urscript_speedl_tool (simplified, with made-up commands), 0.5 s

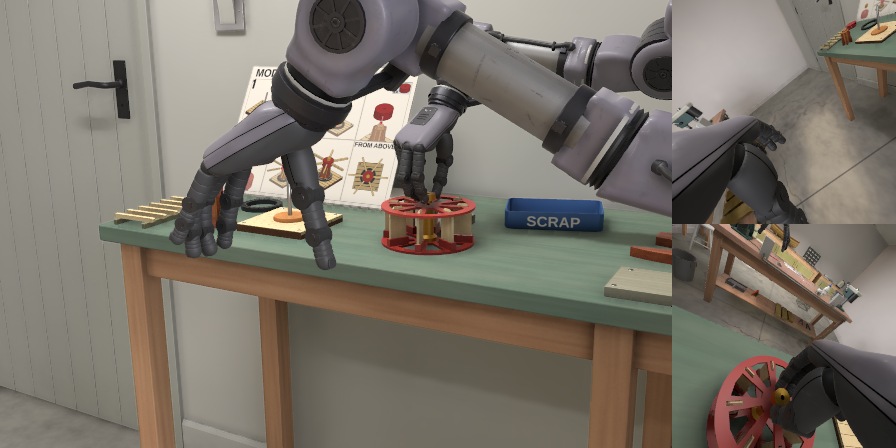R 140 288 1281, 1 100 1, -78 2 -63, 18, tips 15 31 124, 22 63 125, 5 63 124, -12 43 56, -28 40 51. L -66 201 694, 0 100 0, 85 0 -53, 96, tips 15 12 123, 26 -106 124, 5 -106 125, -16 -106 122, -40 -102 103. Base. Camera 1190, -1 25 97, 100 3 0

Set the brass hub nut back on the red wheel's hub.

right: speedl(in_tool([-0.001, 0.001, 0.000, 0.00, 0.01, 2.00]), a=5)
right: rq_move(248)
right: set_thumb([0.000, 0.000, 0.000])
right: set_index([0.000, 0.000, 0.000])
right: set_middle([0.000, 0.000, 0.000])
right: set_ring([0.000, 0.000, 0.000])
right: set_little([0.000, 0.000, 0.000])
left: speedl(in_tool([0.000, 0.000, 0.000, 0.00, 0.00, 0.00]), a=5)
left: rq_move(0)
left: set_thumb([0.000, 0.000, 0.000])
left: set_index([0.000, 0.000, 0.000])
left: set_middle([0.000, 0.000, 0.000])
left: set_ring([0.000, 0.000, 0.000])
left: set_little([0.000, 0.000, 0.000])
set_base([0.000, 0.000, 0.000])
